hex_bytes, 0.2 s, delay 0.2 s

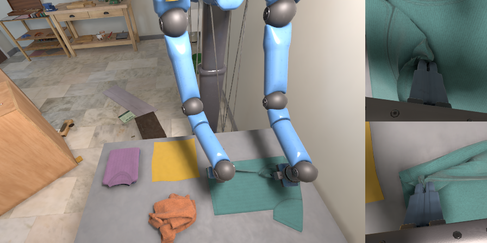R 115 807 386, -3 91 41, 100 0 6, 3. L 405 819 361, -2 94 34, 6 34 -94, 2. Base. Camera 1643, -5 73 68, 100 6 0

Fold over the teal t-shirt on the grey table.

8967F07DB7FE7A17FCF23800800800800800800F36800800800
